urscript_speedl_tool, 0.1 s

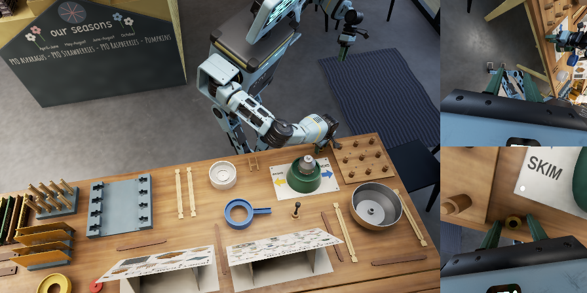R 396 1467 950, 0 100 0, -77 0 -64, 54. L 537 1252 1366, -22 83 -52, -57 -54 -62, 42. Base. Camera 1469, -7 83 56, 100 8 0

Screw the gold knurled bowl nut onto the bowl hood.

speedl(in_tool([-0.001, -0.008, 0.002, 0.00, 0.00, 0.00]), a=5) # right
rq_move(195) # right
speedl(in_tool([0.000, 0.000, 0.000, 0.00, 0.00, 0.00]), a=5) # left
rq_move(157) # left
set_base([0.000, 0.000, 0.00])
